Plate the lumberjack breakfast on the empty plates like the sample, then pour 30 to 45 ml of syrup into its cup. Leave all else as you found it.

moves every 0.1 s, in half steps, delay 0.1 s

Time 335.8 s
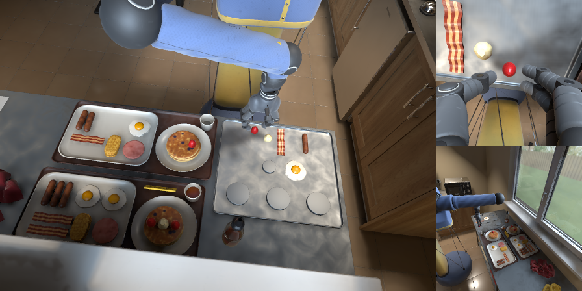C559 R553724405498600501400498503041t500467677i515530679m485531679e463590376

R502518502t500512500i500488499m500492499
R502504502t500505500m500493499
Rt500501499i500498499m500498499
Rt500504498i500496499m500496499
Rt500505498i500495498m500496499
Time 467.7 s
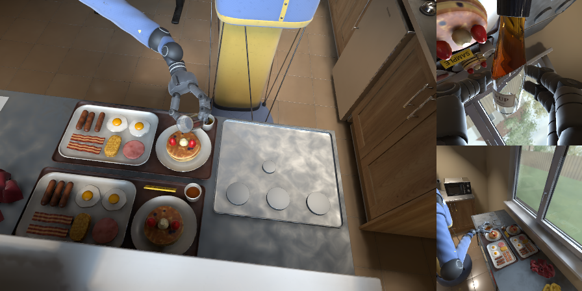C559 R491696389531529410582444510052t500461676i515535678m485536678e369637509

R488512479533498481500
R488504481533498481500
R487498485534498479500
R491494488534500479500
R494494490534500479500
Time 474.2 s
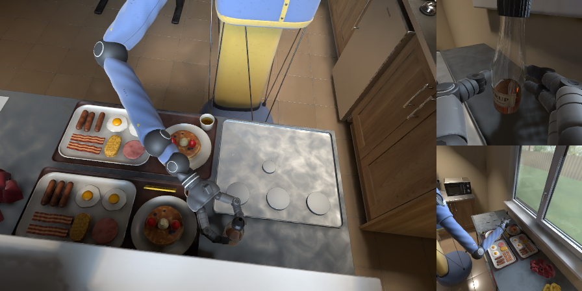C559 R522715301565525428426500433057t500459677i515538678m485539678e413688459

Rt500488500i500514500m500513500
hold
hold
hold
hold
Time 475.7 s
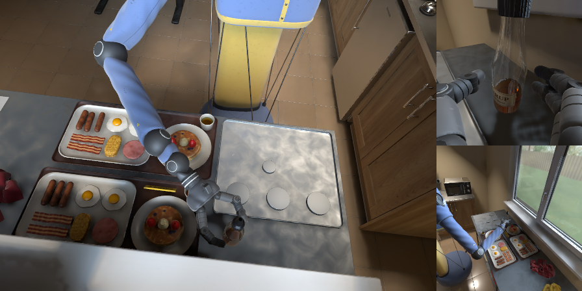C559 R521715302565525428426500433086t500445677i515553678m485553678e412688460

R441460571
R441452571e430452562
R444448565e434446557
R453452555e444450549
R466458541e459460538
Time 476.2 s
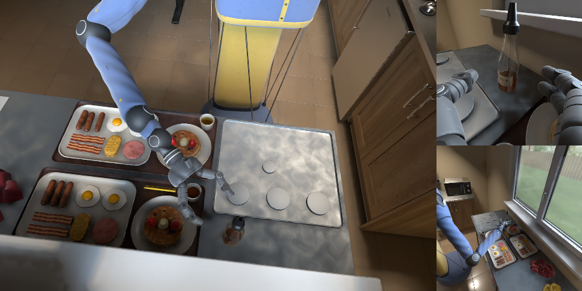C559 R506705319565525428426500433109t500433677i515565678m485565678e396677475

R482474523e477476519
hold
hold
hold
hold
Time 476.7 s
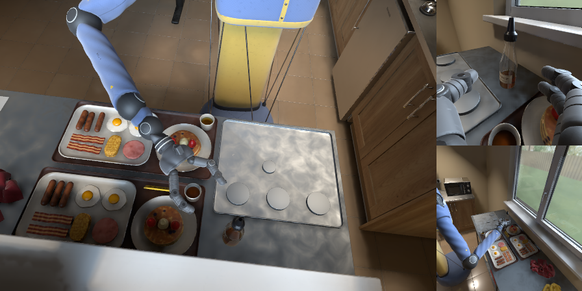C559 R501700324565525428426500433110t500433677i515565678m485565678e390672480

R502496502
hold
hold
hold
hold
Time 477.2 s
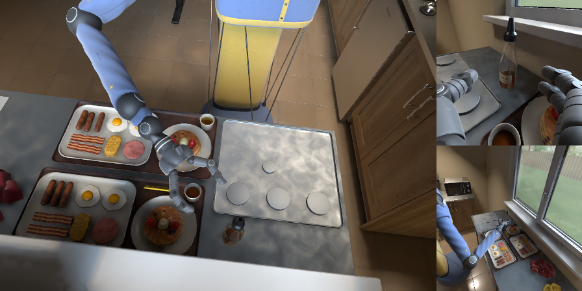C559 R501699324565525428426500433110t500433677i515565678m485565678e390672480

hold
hold
hold
hold
hold
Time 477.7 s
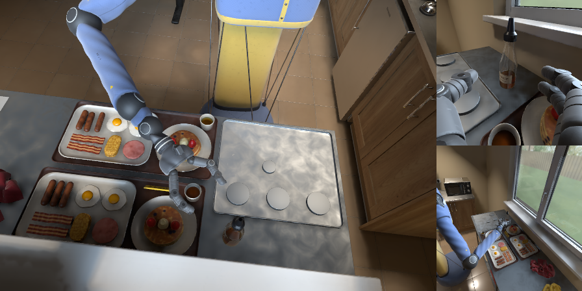C559 R501699324565525428426500433110t500433677i515565678m485565678e390672480

hold
hold
hold
hold
hold
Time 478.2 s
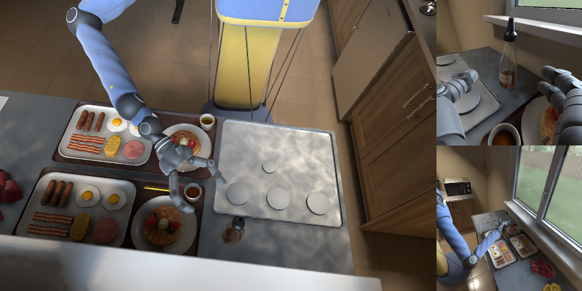C559 R501699324565525428426500433110t500433677i515565678m485565678e390672480

done
